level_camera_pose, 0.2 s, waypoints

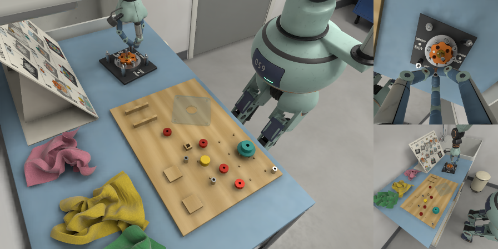R -142 523 776, 0 100 -1, -53 0 85, 8, tips 0 -12 146, 10 6 146, -11 6 147. Base. Camera 606, 4 77 64, 100 -6 0
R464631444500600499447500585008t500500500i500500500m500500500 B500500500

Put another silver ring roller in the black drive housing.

R464635445500600500447500585000t500503499i496498498m505497498
